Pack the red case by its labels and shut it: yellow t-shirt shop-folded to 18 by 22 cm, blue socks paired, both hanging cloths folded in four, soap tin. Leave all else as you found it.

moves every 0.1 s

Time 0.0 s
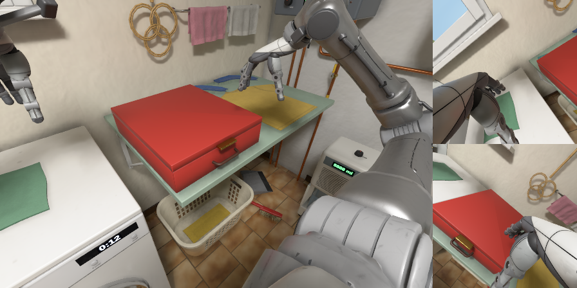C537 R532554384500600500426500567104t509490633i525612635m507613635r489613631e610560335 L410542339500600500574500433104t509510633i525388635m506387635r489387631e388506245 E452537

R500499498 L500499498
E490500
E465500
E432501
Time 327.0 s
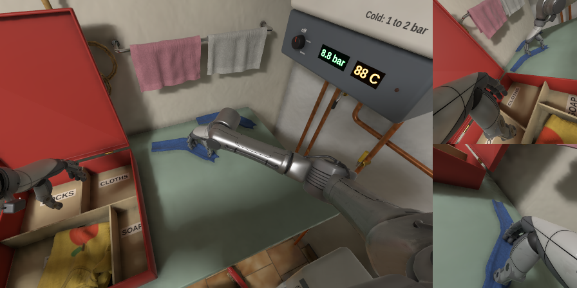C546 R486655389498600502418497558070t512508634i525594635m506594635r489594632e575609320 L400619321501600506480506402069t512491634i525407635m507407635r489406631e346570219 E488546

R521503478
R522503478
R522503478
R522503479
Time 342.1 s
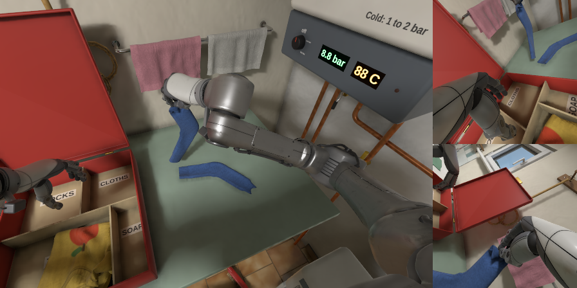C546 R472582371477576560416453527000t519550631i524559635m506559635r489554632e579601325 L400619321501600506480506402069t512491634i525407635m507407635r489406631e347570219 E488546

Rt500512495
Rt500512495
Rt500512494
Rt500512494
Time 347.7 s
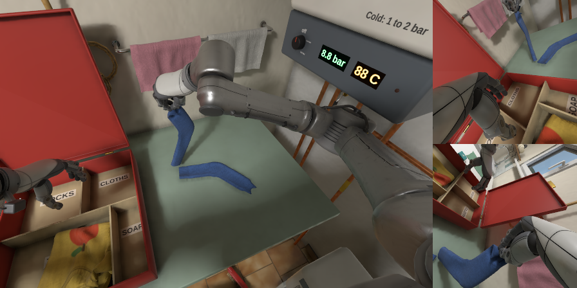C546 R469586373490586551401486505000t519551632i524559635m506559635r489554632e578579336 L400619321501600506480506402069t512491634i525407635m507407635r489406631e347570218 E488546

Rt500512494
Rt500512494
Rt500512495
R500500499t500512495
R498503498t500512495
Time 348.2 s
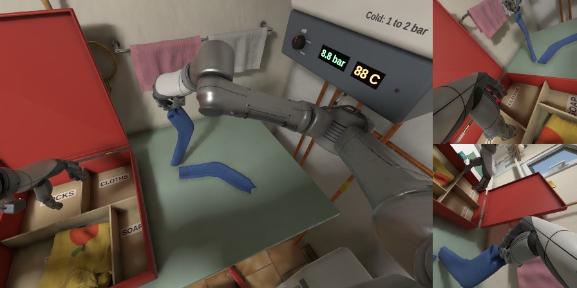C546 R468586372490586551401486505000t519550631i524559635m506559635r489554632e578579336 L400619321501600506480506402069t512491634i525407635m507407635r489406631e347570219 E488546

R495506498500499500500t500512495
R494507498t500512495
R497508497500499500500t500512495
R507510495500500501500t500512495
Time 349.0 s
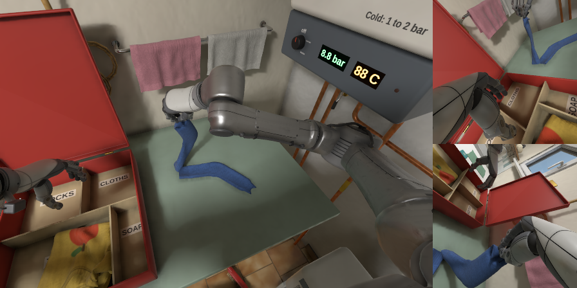C546 R474595369488585552402482507000t519551631i524559635m506559635r489554632e584588331 L400619321501600506480506402069t512491634i525407635m507407635r489406631e346570219 E488546

R520515493500505504500t500512494
R519515493500505503500t500512495
R519514493501504503500t500512495
R519515494501504504500t500512495
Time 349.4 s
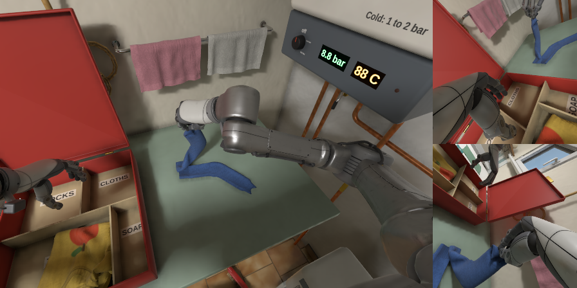C546 R482602366487584553404476514000t519550631i524559635m506559635r489554632e592596323 L400619321501600506480506402069t512491634i525407635m507407635r489406631e347570219 E488546

R520516494500504504500t500512495
R520516493500504504500t500512495
R519515493500504505500t500512495
R518515494500504505500t500512495
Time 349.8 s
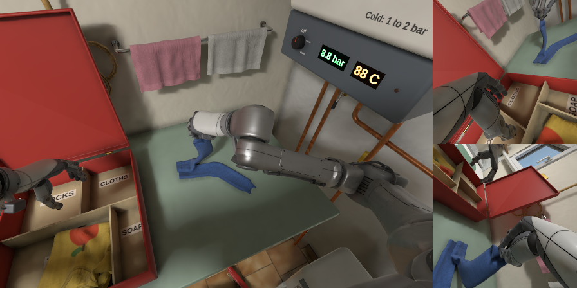C546 R490609364484583554407469520000t519550631i524559635m506559635r489554632e599605313 L400619321501600506480506402069t512491634i525407635m507407635r489406631e346570219 E488546

R519516494500504505500t500512495
R518517493501504504500t500512495
R518517493501504504500t500512494
R518516494500504505500t500512494
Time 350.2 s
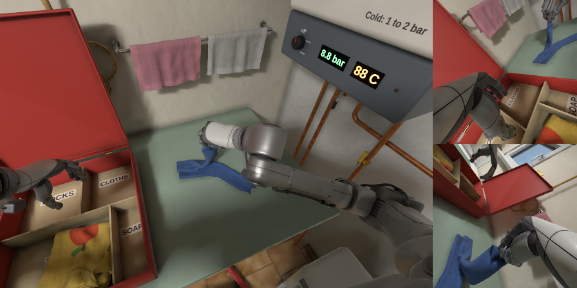C546 R497616362482581555410463525000t519551631i524559635m506559635r489554632e605612301 L400619321501600506480506402069t512491634i525407635m507407635r489406631e346570219 E488546

R518516494500504505500t500512494
R518517494499504505500t500512495
R518517494499504506500t500512495
R518517494498504506500t500512495
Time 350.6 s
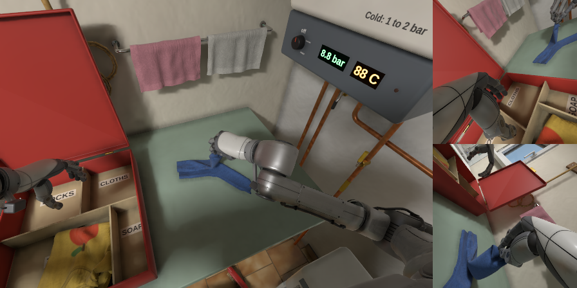C546 R504623359478580555415456530000t519550631i524559635m506559635r489554632e610618288 L400619321501600506480506402069t512491634i525407635m507407635r489406631e346570219 E488546

R518517494498504506500t500512495
R517517495498504506500t500512495
R517517495498504507500t500512495
R517518494498504507500t500512495
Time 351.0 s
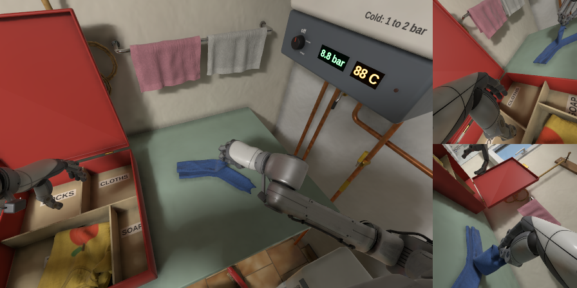C546 R511631357473580554422449537000t519550631i524559635m506559635r489554632e613623275 L400619321501600506480506402069t512491634i525407635m507407635r489406631e346570219 E488546

R517518494497504506500t500512495
R517517495497504506500t500512495
R517518495497504507500t500512495
R517518495497504507500t500512494
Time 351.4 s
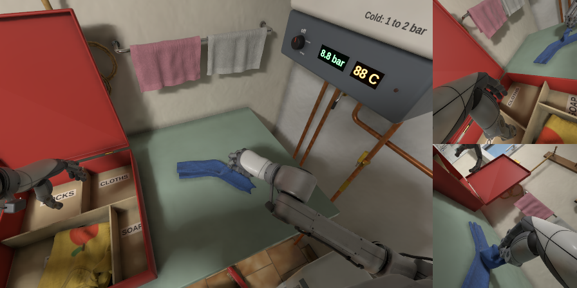C546 R518639355468579552430444543000t519550632i524559635m506559635r489554632e615626262 L400619322501600506480506402069t512491634i525407635m507407635r489406631e346570219 E488546

R516518494497504507500t500512494
R516519494497504508500t500512495
R516518495497504508500t500512495
R515518496497504508500t500512495
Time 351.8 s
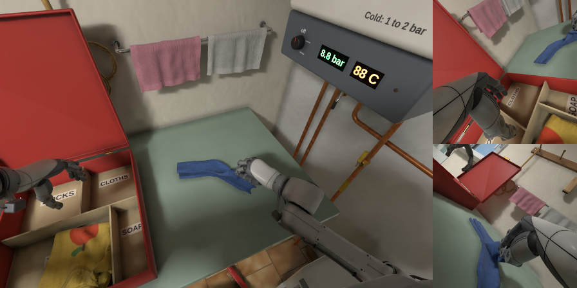C546 R524647353462578550439438550000t519550631i524559635m506559635r489554632e615628251 L400619322501600506480506402069t512491634i525407635m507407635r489406631e346570219 E488546

R514516496497504507500t500512495
R512513496497503505500t500512495
R508510497498502504500t500512495
R504505498t500512495
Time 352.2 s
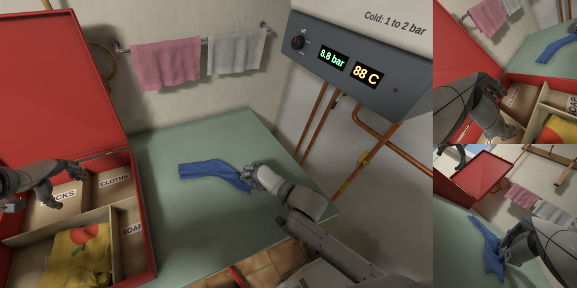C546 R528652352458576549446436554000t519551632i524559635m506559635r489554632e614628244 L400619322501600506480506402069t512491634i525407635m507407635r489406631e346570219 E488546

R502501499t500512495
Rt500512494
Rt500512494
Rt500512494
Rt500512495
R500499499t500512495
R499500499t500512495
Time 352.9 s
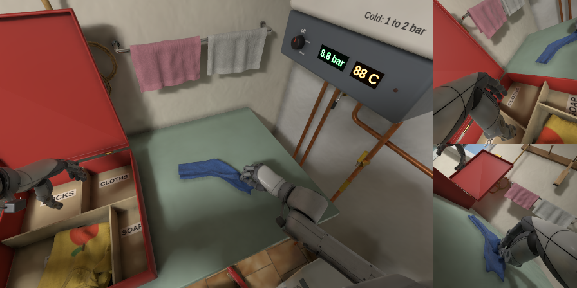C546 R528652352458576549446436554000t519550631i524559635m506559635r489554632e614629244 L400619322501600506480506402069t512491634i525407635m507407635r489406631e346570219 E488546

Rt500512495
Rt500512495
Rt500512495
Rt500512495
R502500498500499501500t500512495
R503501496499498501500t500512495
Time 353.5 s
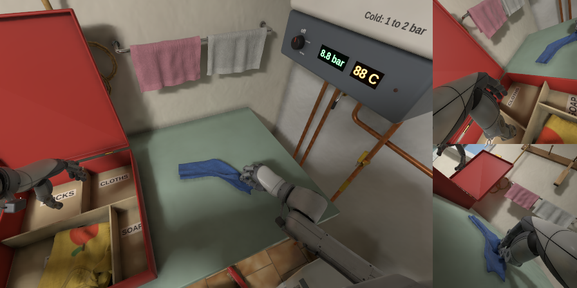C546 R528652352457576549446435554000t519551632i524559635m506559635r489554632e615628244 L400619322501600506480506402069t512491634i525407635m507407635r489406631e346570219 E488546

R504502495499497501500t500512495
R504502495499496501500t500512494
R503501496499497501500t500509496i499490496m500495498r500501500
R502499497t499499499i499496498m501500499r500506500
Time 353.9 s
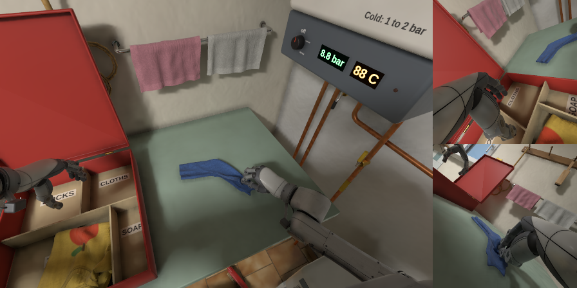C546 R529653350454577545445436553000t519550631i525559635m506559635r489554632e619625246 L400619322501600506480506402069t512491634i525407635m507407635r489406631e346570219 E488546

R502498498t498489502i500503500m501504500r500508500
R502497498t498489503m501503500r500507500
R502497498t498489503i500504501m500504501r500506500
R502497498t498491502i500507501m500505501r500507500
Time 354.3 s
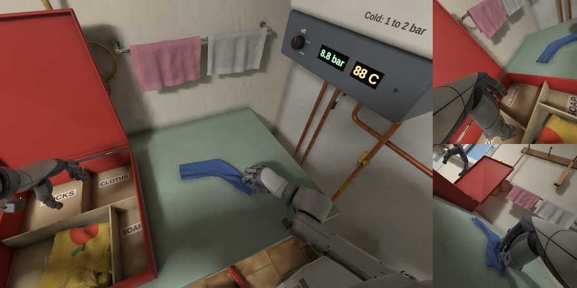C546 R530653349454576545445436553006t517540634i525562635m507562635r489562632e620624245 L400619322501600506480506402069t512491634i525407635m507407635r489406631e346570219 E488546

R502497498t498491500i500509500m500508500r500509500
Rt499496500i500505500m500504500r500504500
R502498498t500499500i501500500m500501500r499500500
R502497498t500498500i500501500m500502500r500501500
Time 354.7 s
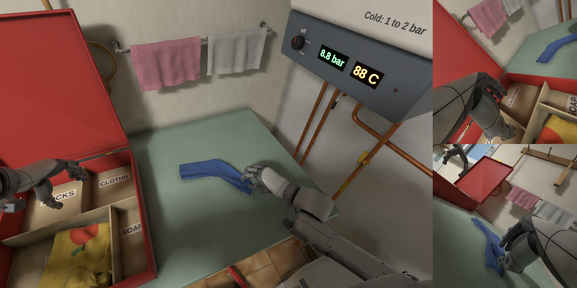C546 R530652349454577545445436553020t516533634i525569636m507568635r489569632e621623245 L400619322501600506480506402069t512491634i525407635m507407635r489406631e346570219 E488546

R502497498t499496500i500504500m500504500r500504500
R502497498t500499500i500502500m500501500r500502500
R503490500t500499500i500502500m500501500r500502500
R505478504
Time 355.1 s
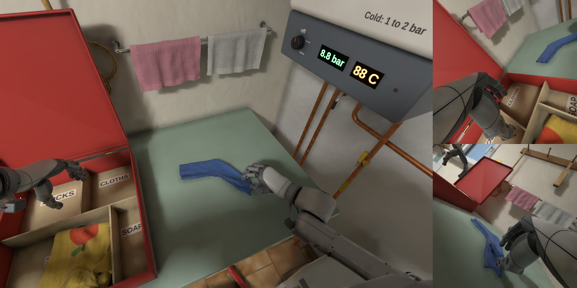C546 R531650348454577545445436553024t515531634i525571636m507570635r489571632e622622245 L400619322501600506480506402069t512491634i525407635m507407635r489406631e346570219 E488546

R508471509500503501500t499496500i500503500m500504500r500503500
R511472513501508501500t499494500i500505500m500506500r500505500
R512476516502512502500i500505500
R513479519503513502500
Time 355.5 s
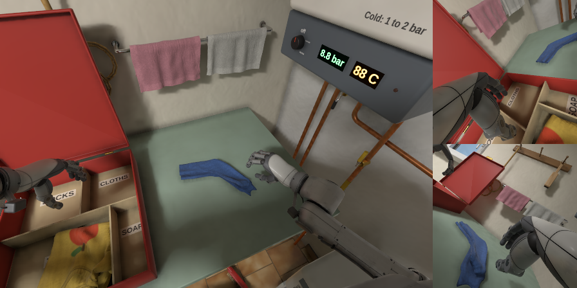C546 R535638354458575550451434557034t514526634i525575636m507576635r489576632e620624244 L400619322501600506480506402069t512491634i525407635m507407635r489406631e346570219 E488546

R514482522503512501500
R515485524503511501500
R516488526502510501500
R516490526502510501500
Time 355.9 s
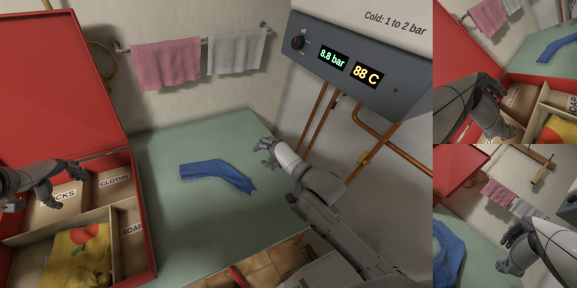C546 R542632365465573559462432562036t514525634i525577636m507577635r489577632e611631246 L400619322501600506480506402069t512491634i525407635m507407635r489406631e346570219 E488546

R515492526502509501500
R514495524502509501500
R512496521502507501500
R510498517501505500500
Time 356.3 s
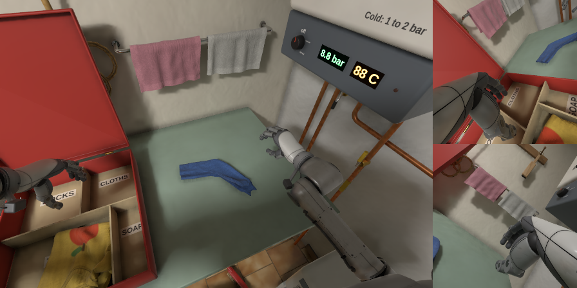C546 R548629376471571564471429565036t514525634i525577636m507577635r489577632e604635251 L400619322501600506480506402069t512491634i525407635m507407635r489406631e346570219 E488546

R507499511501504500500
hold
hold
hold
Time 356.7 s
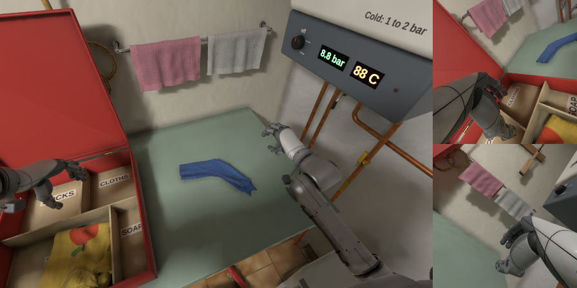C546 R550629379474570566473429565036t514525634i525577636m507577635r489577632e602636252 L400619321501600506480506402069t512491634i525407635m507407635r489406631e346570219 E488546

L503498500500501500500
L511495505500507500500t501496500i500504500m500504500r500504500
L521492510500513500500t501495500i500505500m500505500r500505500
L526491513500516500500i500505500m500505500r500505500
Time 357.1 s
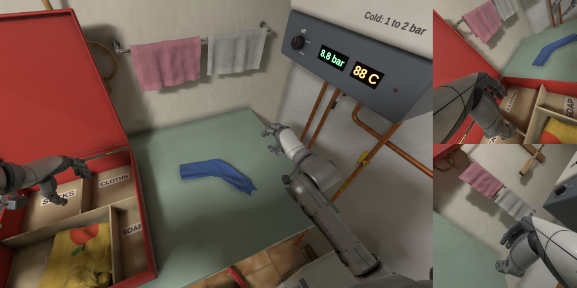C546 R550629379474570566473429565036t514525634i525577636m507577635r489577632e602636252 L404618324501600505471506405063t512489634i525410635m507409635r489409631e346570224 E488546

L527491513500517500500t501495500i500505500m500505500r500505500
L528493513500517500500i500504500m500504500r500505500
L530494513500517500500t500496500i500502500m500501500
L531495514500517499500t501487498i499507499m500504499
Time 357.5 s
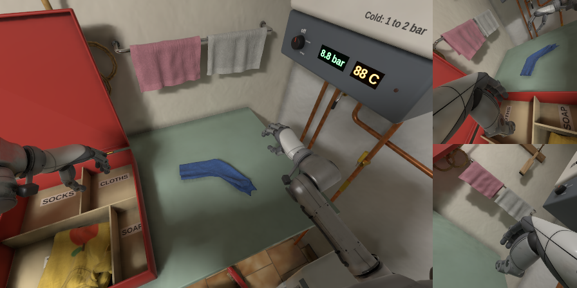C546 R550629379474570566473429565036t514525634i525577636m507577635r489577632e602636252 L416615330502600504447505415053t513484634i525415635m506414635r489414631e347572237 E488546

L531496515500517499500t500499500i500501500m500501500
L532497515500517500500
L532497514500517500500
L533498514500517499500
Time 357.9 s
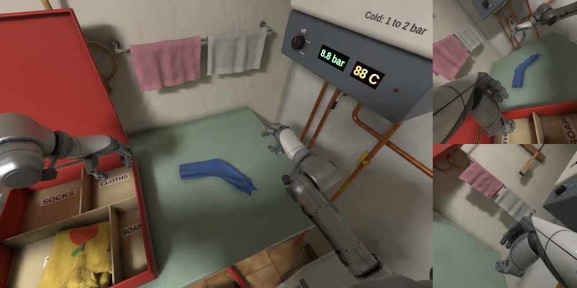C546 R550629379474570566473429565036t514525634i525577636m507577635r489577632e602636252 L430614336503600503428505431050t513482634i525416635m506415635r489415631e352575252 E488546

L534498515500517499500
L536499516501517500500
L538501516501516500500
L540503517500516500500
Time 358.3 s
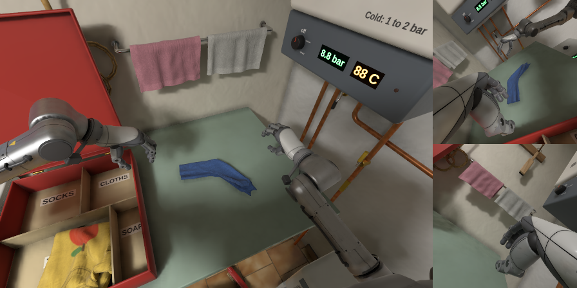C546 R550629379474570566473429565036t514525634i525577636m507577635r489577632e602636252 L445614343504600503413505452051t513483634i525416635m506415635r489415631e360578269 E488546

L542505518500516501500
L543507519500515501500
L542509518500514500500
L541511517501514500500
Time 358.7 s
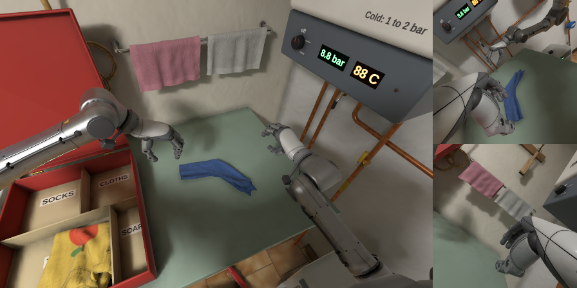C546 R550629378474570566473429565036t514525634i525577636m507577635r489577632e601636251 L463618351503600501404503473051t513483634i525416635m506415635r489415631e374580287 E488546

L541513517501514500500
L541514518501514500500
L540515517501515500500
L540518516500515500500
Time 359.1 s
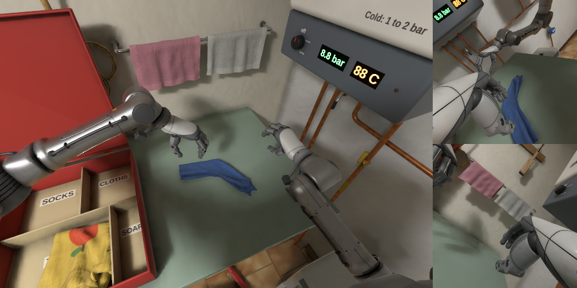C546 R550629378474570566473429565036t514525634i525577636m507577635r489577632e601636251 L481625359503600500400503495051t513483634i525416635m506415635r489415631e391583300 E488546

L538519516500515500500
L536522515501515501500
L533525513501513500500
L527529509501509500500
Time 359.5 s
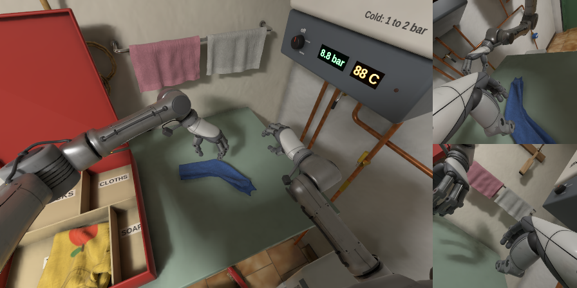C546 R550629378474570566473429565036t514525634i525577636m507577635r489577632e601636251 L497635366503600499402503517051t513483634i525416635m506415635r489415631e412584310 E488546

L521531507501506500500
L515528505501504500500
L510521502501503500500
L505511500
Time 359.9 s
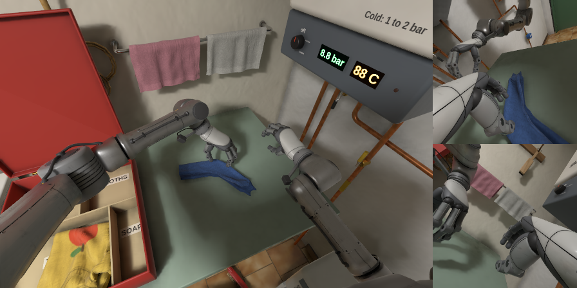C546 R549629378474570566473429565036t514525634i525577636m507577635r489577632e601636251 L504647368502600498403503525051t513483634i525416635m506415635r489415631e425588311 E488546

hold
L499499499501500500500
hold
L499500498
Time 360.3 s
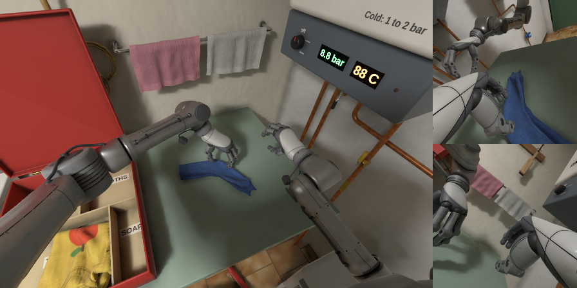C546 R549629378474570566473429565036t514525634i525577636m507577635r489577632e601636251 L505648368502600499403502525051t513483634i525416635m506415635r489415631e426588311 E488546

L498503497
L495507497
L494510496
L494510496
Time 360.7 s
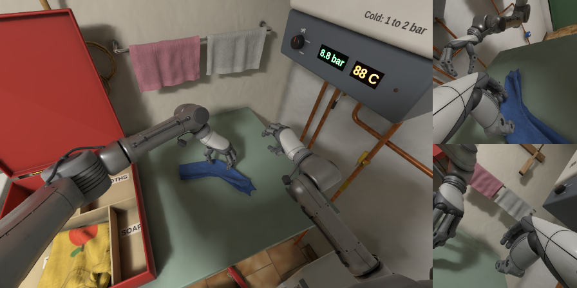C546 R549629378474570566473429565036t514525634i525577636m507577635r489577632e601636251 L503651368502600499403502525051t513483634i525416635m506415635r489415631e425590310 E488546

L496507497
L498505498
L500504498
L500504499
